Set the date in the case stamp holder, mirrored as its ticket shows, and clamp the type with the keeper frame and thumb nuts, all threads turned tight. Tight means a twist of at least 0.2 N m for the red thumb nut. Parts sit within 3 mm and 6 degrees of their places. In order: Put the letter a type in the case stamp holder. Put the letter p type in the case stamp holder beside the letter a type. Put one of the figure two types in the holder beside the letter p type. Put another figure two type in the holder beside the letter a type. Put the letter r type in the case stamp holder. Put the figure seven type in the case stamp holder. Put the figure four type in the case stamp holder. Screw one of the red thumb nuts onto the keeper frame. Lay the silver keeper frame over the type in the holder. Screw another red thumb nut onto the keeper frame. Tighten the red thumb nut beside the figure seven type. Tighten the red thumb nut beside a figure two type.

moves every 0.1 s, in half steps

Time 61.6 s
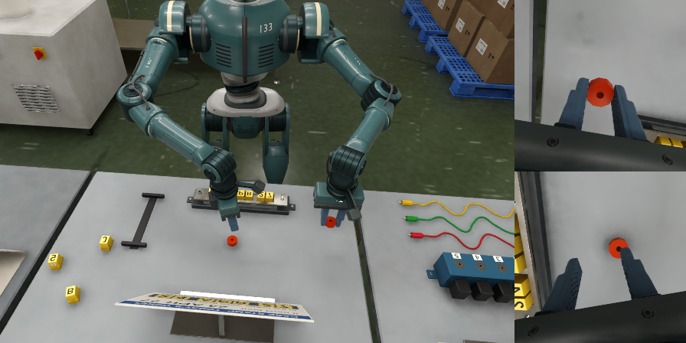C545 R487688389509600502519501402045e427623438 L552678384500600500400500508027e588626450

R496538467496488517500
R496524484497492510500
R498510494
hold
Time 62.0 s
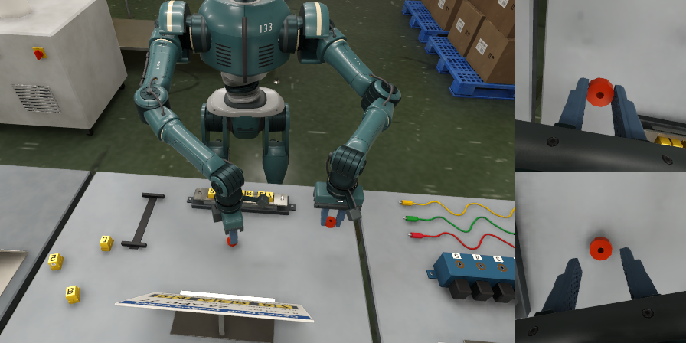C545 R487693385501600501525501403045e435624438 L552678384500600500400500508027e588626450

hold
hold
R502510499498502501500
R502520499
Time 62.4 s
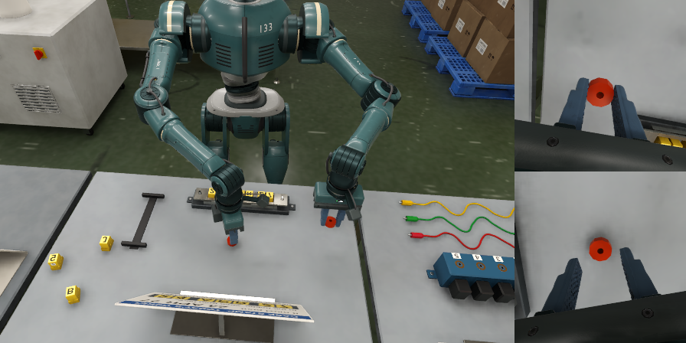C545 R487694385500600500524500403045e435625438 L552678384500600500400500508027e588626450

R502532499
R500540500
R500536500
R500524500
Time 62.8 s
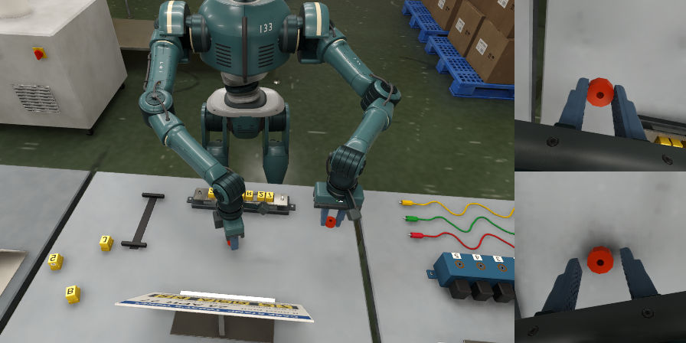C545 R487701385500600500524500403045e437628439 L552678384500600500400500508027e588626450

R500512500
hold
hold
R500498500498502501460
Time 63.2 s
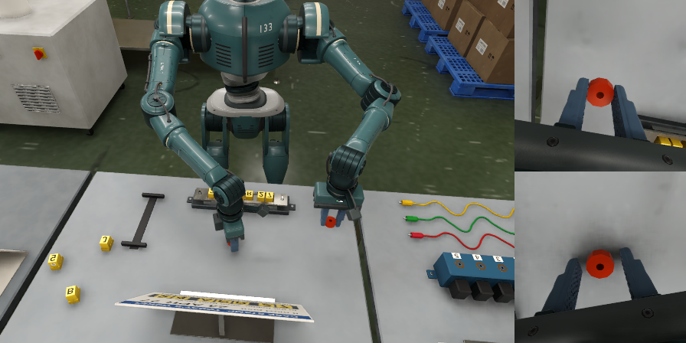C545 R487703385500600500524500403045e438629439 L552678384500600500400500508027e588626450

R500498500500502500460
R500500500500500500460
hold
hold
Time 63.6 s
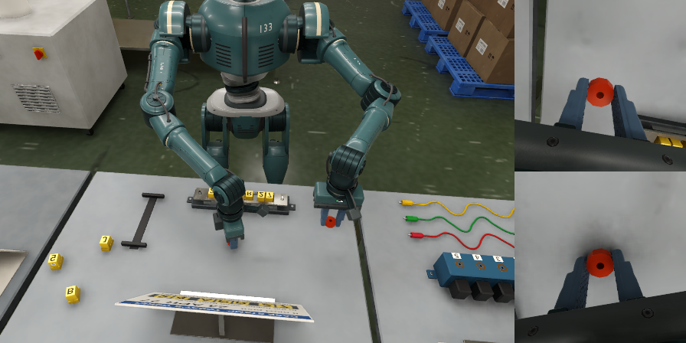C545 R487702385500600499524499403027e438629439 L552678384500600500400500508027e588626450

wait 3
R500488500
R500472500 L499500503
R499450503500494500500 L492502512500498500500
R495438509500484500500 L481504523500492500500
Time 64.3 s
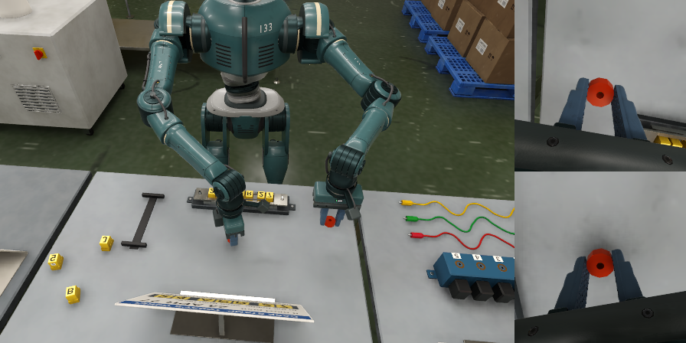C545 R487697385500600500525500403027e436626438 L551678385500600500400500507027e588626451

R483436517500474500500 L469506536500480500500
R471444531500468500500 L461508548500470500500
R461460543500464500500 L453508555502464499500
R455474550503462501500 L452510558503462501500
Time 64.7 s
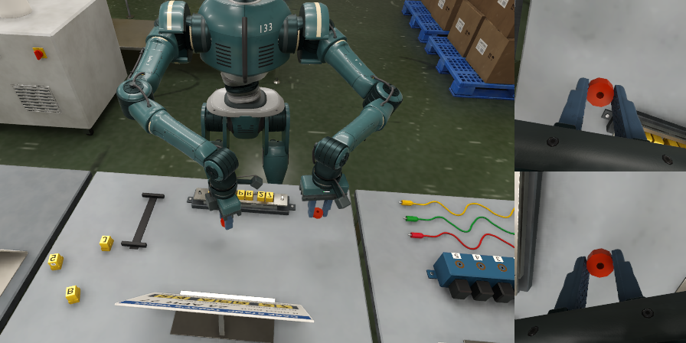C545 R482685391500600499545499411027e423620438 L544680394500600499401500488027e591629453

R453488555503462501500 L452510558501460502500
R453496555502464499500 L454510557501460502500
R452500558500462500500 L452510558500460500500
R451500556501462502500 L451510556502462499500
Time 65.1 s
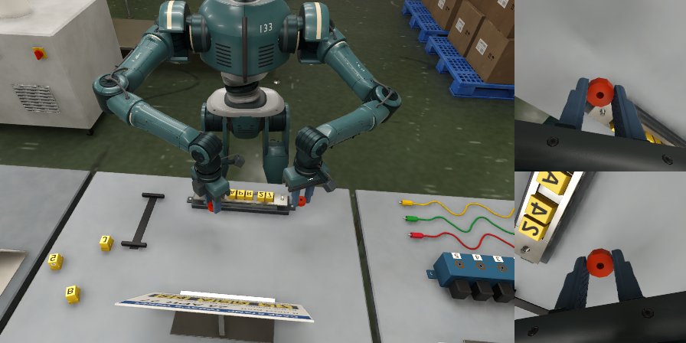C545 R472684402500600499568499426027e408618442 L534682406500600499408500461027e591633455

R451500556503462501500 L451510556502460499500
R452502553502464499500 L453510555501460502500
R455508550502466499500 L455514555501462502500
R461512548500468500500 L458518551501464502500
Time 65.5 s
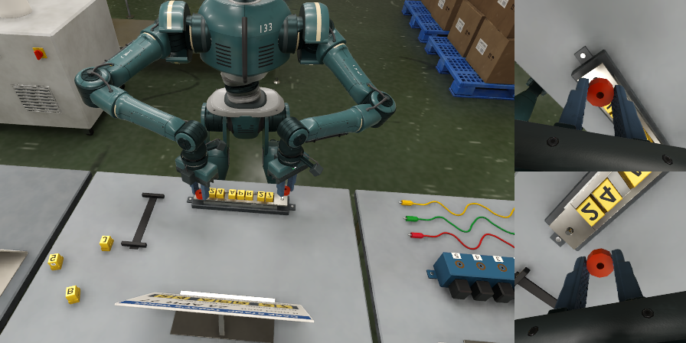C545 R462684413500600499585499447027e396618448 L524684418500600499422499437027e589637455

R472514533501476502500 L471520535502474499500
R483514517501484502500 L484518519502482499500
R494510507 L494512507
R499504503
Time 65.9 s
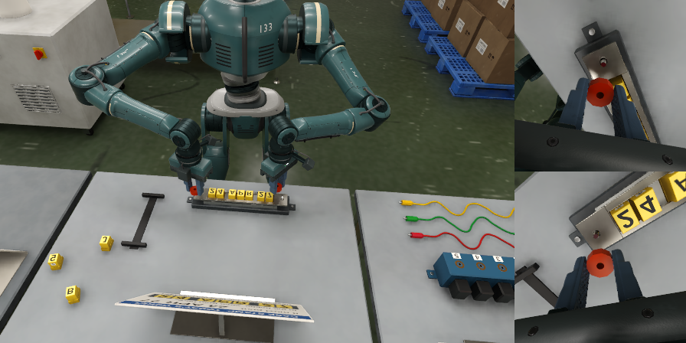C545 R458687418500600500591500458027e392618451 L520688423500600500432500427027e587641455

hold
hold
R506504510 L506502493
R511508522501500497500e500498500 L514504488
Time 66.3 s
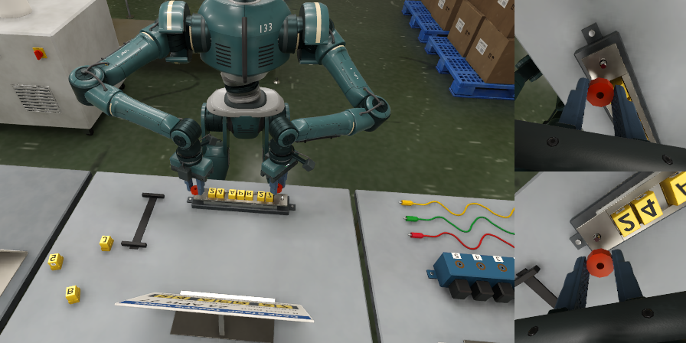C545 R459688419500600500591500458027e392619451 L520688422500600500432500427027e587641455

R512514525 L521508483
R508518520 L521512483
R504522511 L513516489
R501520504 L506518493
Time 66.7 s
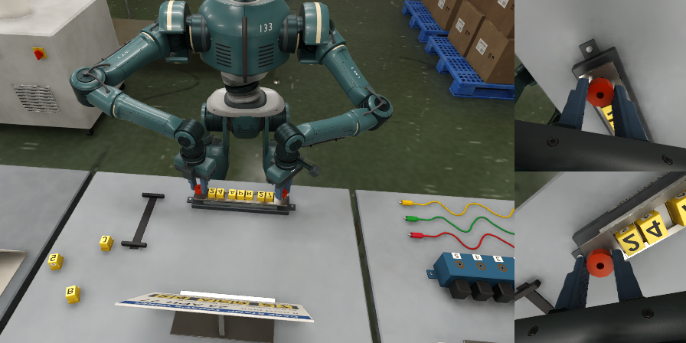C545 R460691423501600500591499458027e392620451 L524690419500600500432500427027e589641456

R500512500 L501516497
R500504500500508500500 L500514500498508501500
R499504498500546500500 L500508500498546501500
R499504498500588500500 L500504500500588500500
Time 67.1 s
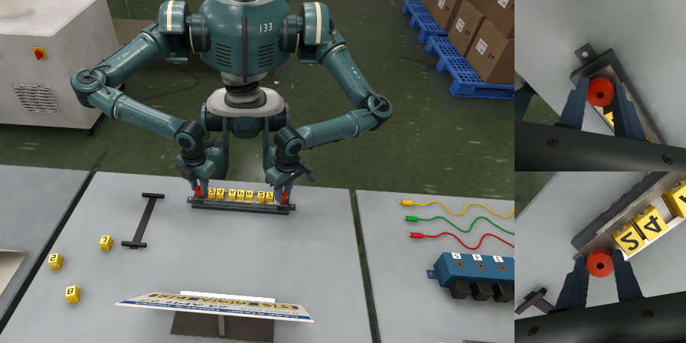C545 R460692423500600500580500440027e392621451 L524693419500600500418500443027e589641457

R499504498500612500500 L500502500500610500500
R499504498501616502500 L498502501500614500500
R499504498503618501500 L498502501499618498500
R499504498503618501500 L500502500499616498500
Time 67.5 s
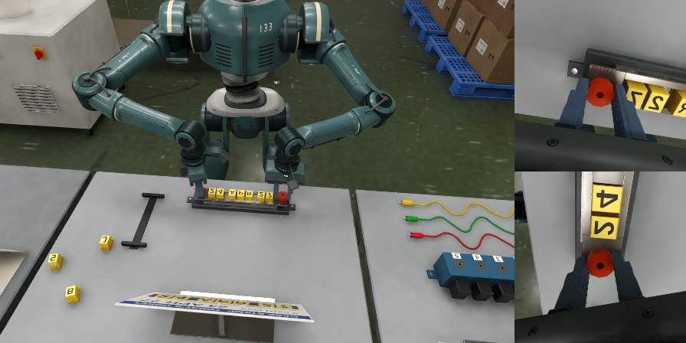C545 R460692423501600499511499401027e392624452 L524693419500600500402500521027e589637455

R499504498503620501500e499510503 L500502500497618499500
R499504498503616501500 L500502500497616499500
R499504498503618501500 L500502500497618499500
R499504498503618501500 L500502500497616499500
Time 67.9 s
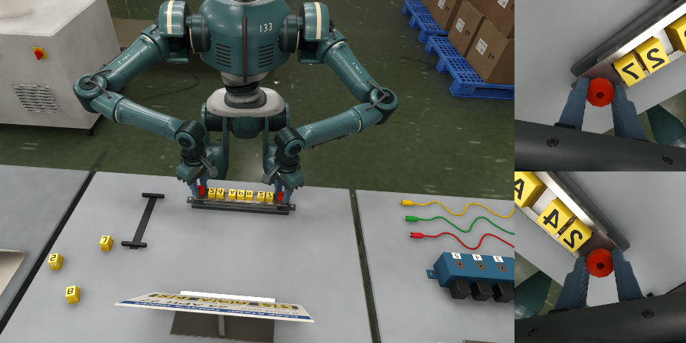C545 R460692423500600499442499418027e392626453 L524693419500600501441499581027e590634454

R500504500504616500500 L500502500496614500500
R500504500504616499500 L500502500496614500500
R500504500504618499500e503508501 L500502500496616500500
R500504500504612499500 L500502500496610500500
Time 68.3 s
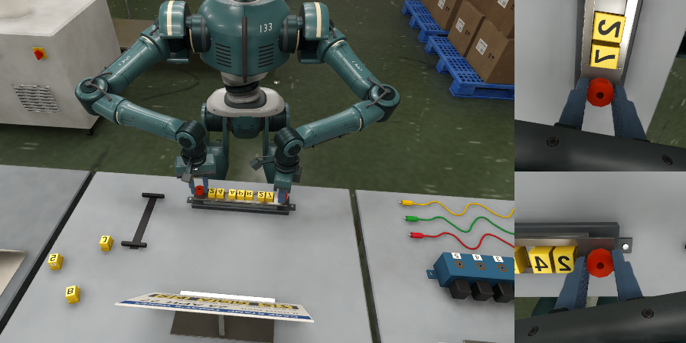C545 R460692423500600499400500497027e392628453 L524693419500600501528499596027e590630453

R500504500504572499500 L500502500496570500500
L500502500496528501500
hold
hold
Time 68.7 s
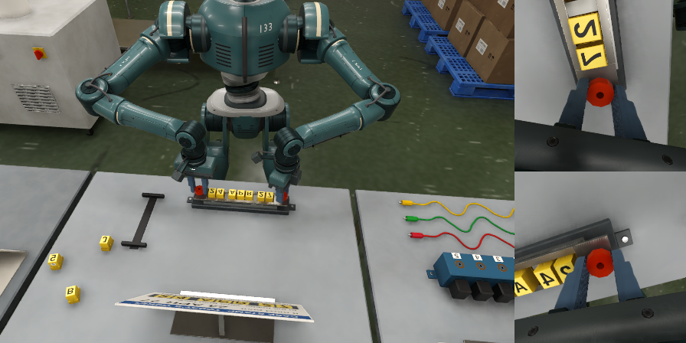C545 R460692423500600499402500518027e392629453 L524693419500600502549498587027e590629452

R500504500504544499505 L500502500496544501505
R500504500504586499500 L500502500496588501500
R500504500502606499500 L500502500496610501500
R500504500502608499500 L500502500496612501500
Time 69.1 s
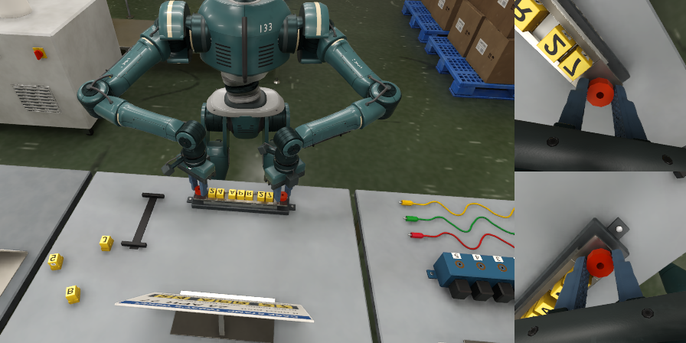C545 R460692423499600499426500568028e392631454 L524693419501600501589499546028e590627452

R500504500501606497500 L500502500496612501500
R502504499501608497500 L500502500496614501500
R502504499501608497500 L500502500497612503500
R502504499501602497500e499514507 L500502500499612503500
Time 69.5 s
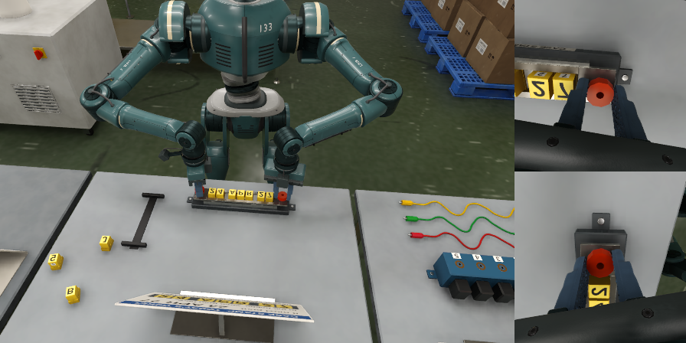C545 R460692423499600500493500600028e392635455 L524693419501600501595499468028e590625451

R502504499501566497500 L499502498499614503500
R501504497501526497500 L499502498499604503500
L499502498499568503500
R501504497501502497500 L500502500499528503500
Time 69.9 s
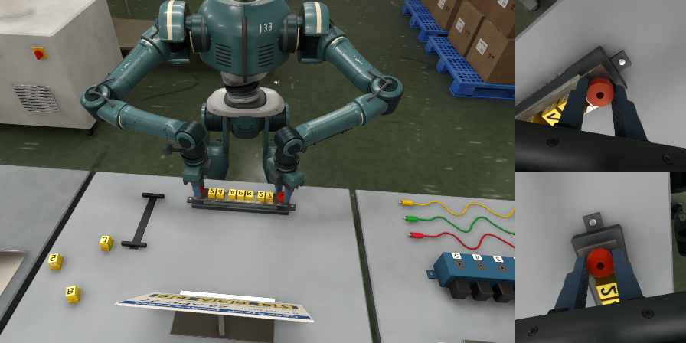C545 R460692423499600500513500599028e392636455 L524693419501600500560500420028e590623451

hold
hold
R502502499 L497500499
R502502499501500497510 L497500499499500503510
R502502499501500497505 L497498499499500503505
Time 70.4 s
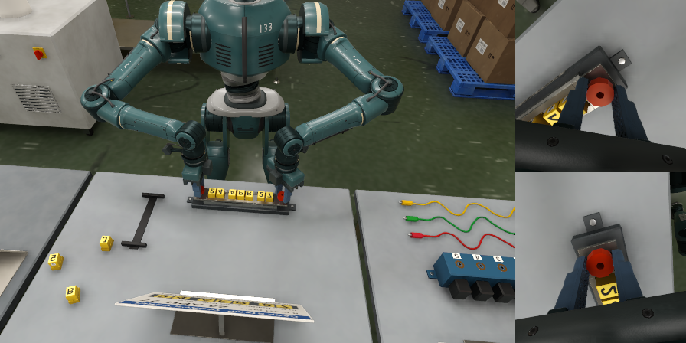C545 R460692423499600500513500599028e392636455 L524693419500600500559500419033e590623451

hold
hold
R500500500500494500500 L500500500500492500500
R500500500500456500500 L500500500500454500500
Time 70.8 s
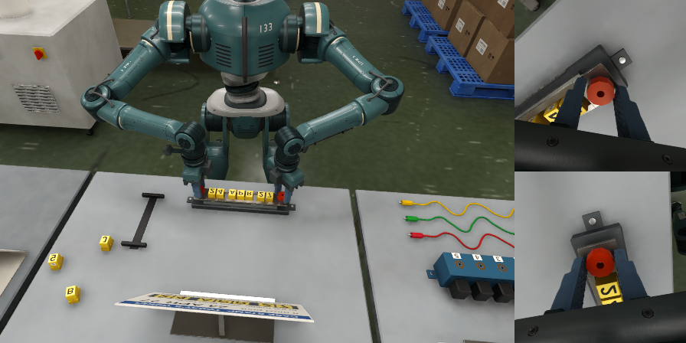C545 R460693423500600500512500599033e392636456 L524693419500600500561500420033e590623451

R500500500499414498500 L499500498500414500500
R499500498499392498500 L500500500501392502500
R500500500500388500500 L500502500501388502500
R500500500498386501500 L499500498501386502500
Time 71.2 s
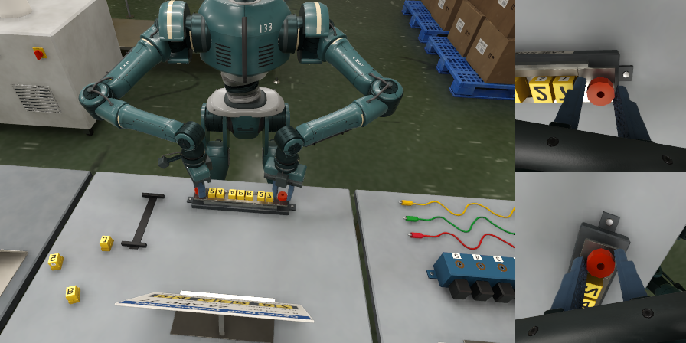C545 R460693423500600500446500584033e392633455 L524693419500600500597500477033e590625452

R500500500499386498500e496480495 L500500500503386501500
R498500501499386498500 L500500500503386501500
R500500500500386500500 L500500500500386500500
R500500500498388501500 L500502500500388500500e501506502
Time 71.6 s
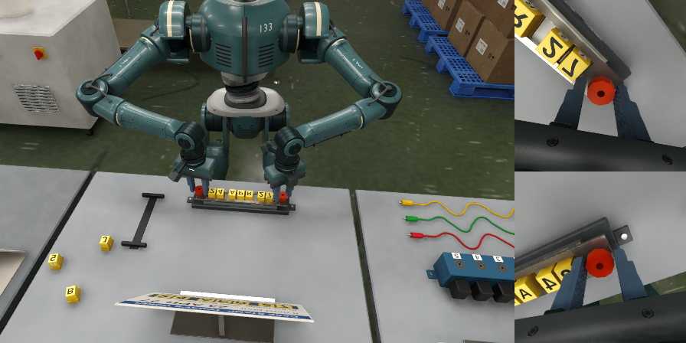C545 R460693423500600500402500519033e392630454 L524693419500600500584500555033e590628452

R500500500499388498500 L500502500500388500500
R500500500499388498500 L499500498501388502500
R500500500499386498500 L500500500501386502500
R500500500500386500500e501480493 L502500499501386502500
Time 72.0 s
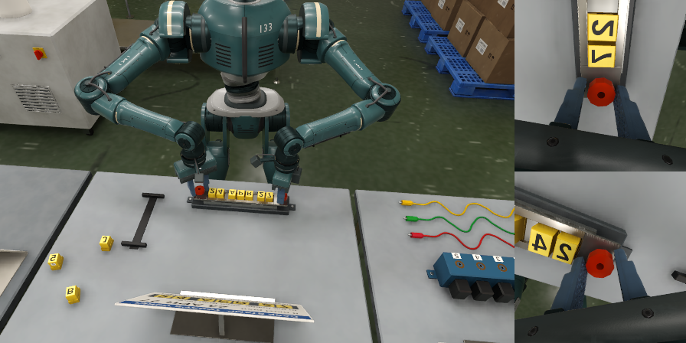C545 R460693423501600500419501442033e392628453 L523693419500600500519500598033e590630453

R500500500500388500500 L500500500500386500500
R501500497499386498500 L500500500500386500500
R500500500499388498500 L500500500501388502500
R498500501497386499500 L500500500501386502500
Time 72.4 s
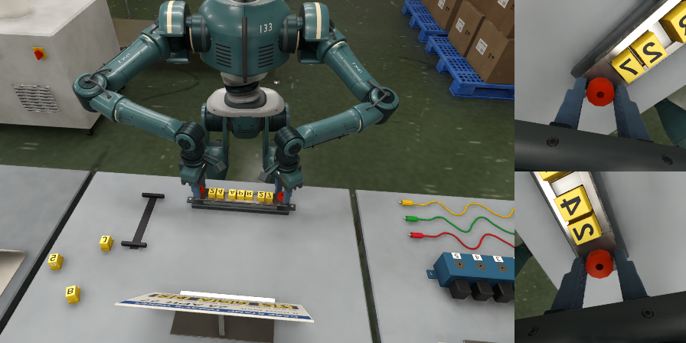C545 R460693423501600500485500401033e392624452 L524693419500600500442500581033e590633454

R500500500497386499500 L500500500500386500500
R500500500500386500500 L501500502502388499500
R500500500500386500500 L500500500501386502500
R500500500500388500500e502484495 L500500500501386502500
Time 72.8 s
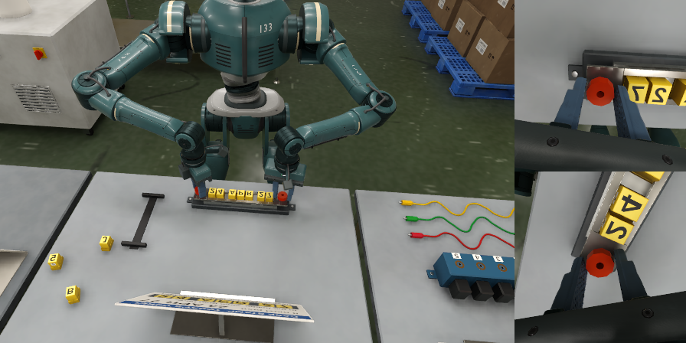C545 R460693423500600500561500421033e392623451 L524693419500600500401500515033e590637455

R500500500500386500500 L500502500501386502500
R502500499499388498500 L500500500500388500500
R500500500499386498500 L500500500502386499500
R500500500499388498500 L498500501501388502500
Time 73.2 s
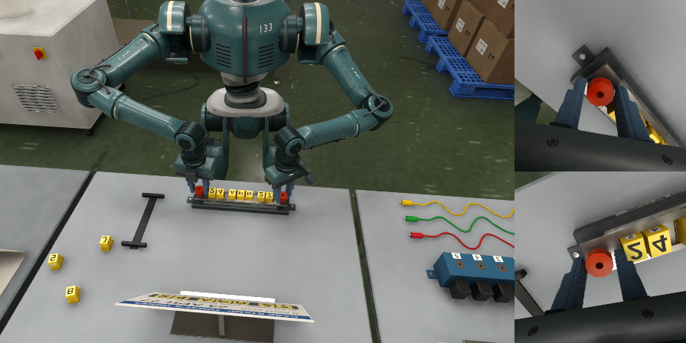C545 R460693423501600500599499489033e392620451 L524693419500600500421500438033e589642457

R500500500500386500500 L500502500501386502500
R501500502498388501500e503488497 L500500500500388500500
R501500502498394501500 L500500500502396499500
R500500500500432500500 L500500500500432500500
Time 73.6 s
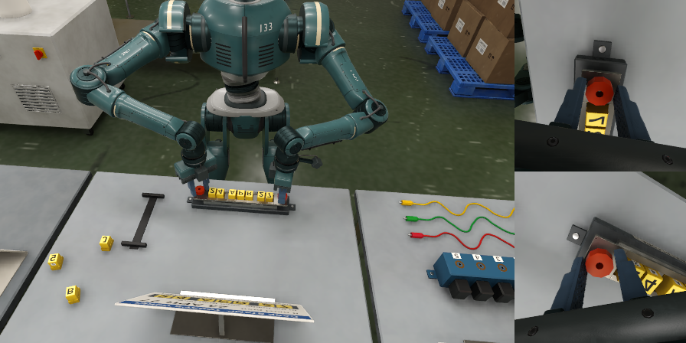C545 R460692423500600500577500563033e393618450 L524693419500600500488500401033e587646459

R500502500502472499500 L501502502500472500500
R500500500
hold
hold
hold
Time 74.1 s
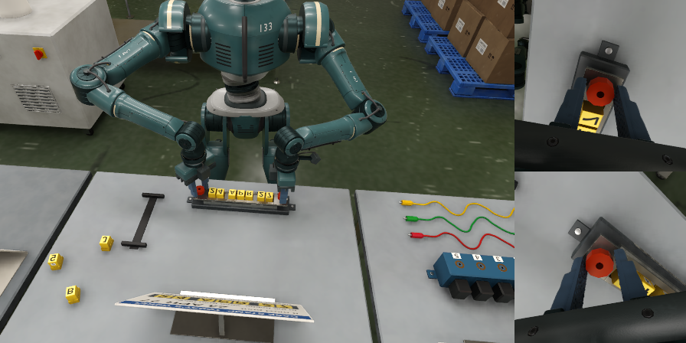C545 R460693423501600500569499572033e393618450 L524693419500600500501500400033e587647459

R499500498500500500495 L499500498500500500495
hold
R500500500 L500500500500500500495
hold
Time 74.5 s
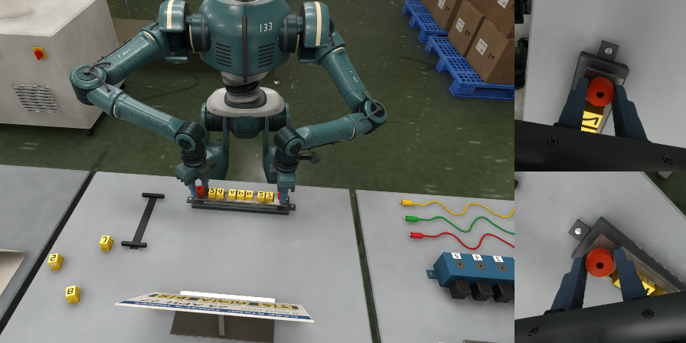C545 R460692423501600500569499572033e393618450 L524693419500600500501500400028e587647459

L500500500500500500495
R500500500500500500495
hold
R500500500500500500495
R500500500500524500500 L500500500500524500500
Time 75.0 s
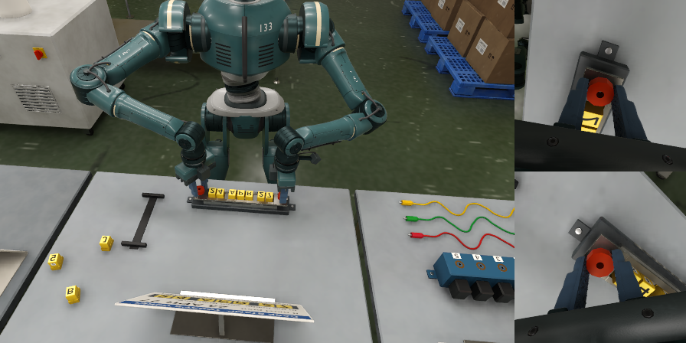C545 R460693423501600500569499572028e393618450 L524693419500600500501500400028e587647459

R500500500500566500500 L500500500500566500500
R500500500500600500500 L500500500500598500500
R500500500501612502500e500504500 L500500500500610500500
R500500500501612502500 L500500500499612498500
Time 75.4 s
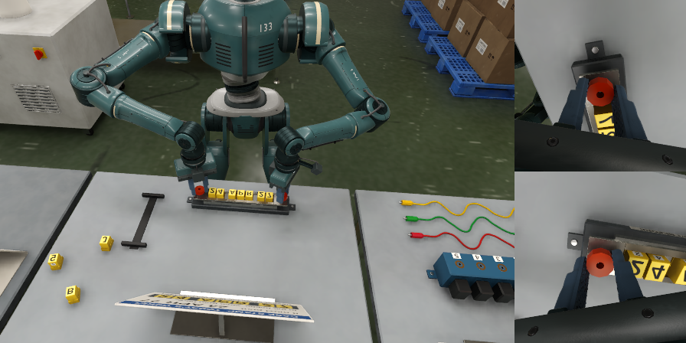C545 R460693423501600500598499521028e392619451 L524693419500600500445500416028e588643458

R500500500501614502500 L500500500499612498500
R500500500503612501500 L500500500499610498500
R500500500503612501500 L500500500497612499500
R500500500503614501500 L500500500497612499500
